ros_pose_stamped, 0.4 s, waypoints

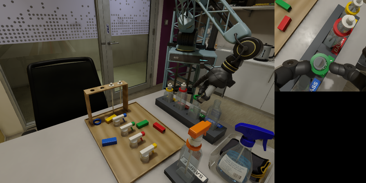R 650 113 165, -10 -43 -89, -99 11 6, 33, tips 0 -29 158, 30 95 176, 0 27 160, -30 95 176. Base. Camera 1329 19 508, -84 -29 -47, -33 94 2
pose: {position: {x: 0.6500, y: 0.1132, z: 0.1647}, orientation: {x: 0.656, y: -0.719, z: 0.130, w: 0.189}}
gripper: {position: 0.0330}
thumb: {thumb_x: 0.0000, thumb_y: -0.0294, thumb_z: 0.1582}
index: {index_x: 0.0303, index_y: 0.0954, index_z: 0.1761}
middle: {middle_x: 0.0000, middle_y: 0.0269, middle_z: 0.1604}
ring: {ring_x: -0.0303, ring_y: 0.0952, ring_z: 0.1758}
base: {forward: 0.0000, left: 0.0000, turn_left: 0.000}

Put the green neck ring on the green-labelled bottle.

pose: {position: {x: 0.6500, y: 0.1132, z: 0.1467}, orientation: {x: 0.659, y: -0.712, z: 0.134, w: 0.202}}
gripper: {position: 0.0181}
thumb: {thumb_x: 0.0000, thumb_y: -0.0237, thumb_z: 0.1559}
index: {index_x: 0.0303, index_y: 0.0950, index_z: 0.1763}
middle: {middle_x: 0.0000, middle_y: 0.0170, middle_z: 0.1562}
ring: {ring_x: -0.0303, ring_y: 0.0949, ring_z: 0.1759}
